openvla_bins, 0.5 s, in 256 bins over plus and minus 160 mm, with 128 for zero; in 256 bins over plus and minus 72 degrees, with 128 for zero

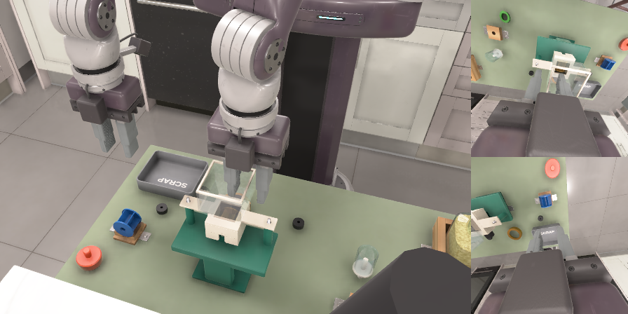R -186 -21 702, 2 72 69, -95 -21 25, 32. L 18 44 620, 2 73 69, -95 -21 24, 32. Base. Camera 647, -1 -73 -69

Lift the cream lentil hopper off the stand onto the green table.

128 128 128 128 128 128 86 128 128 128 128 128 128 1 128 128 128
